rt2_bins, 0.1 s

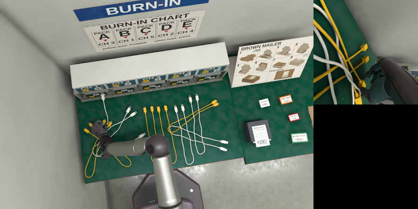R 596 300 19, 57 -31 -77, 47 88 0, 6, tips 12 33 124, 15 65 126, 7 43 74, -10 40 66, -21 39 60. Base. Camera 363 34 1581, 18 -4 -98, -17 -99 0

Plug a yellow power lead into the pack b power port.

0 128 128 128 128 128 128 223 129 127 128 128 128 128 128 128 128 128 128 128 128 128 128 128 128 128
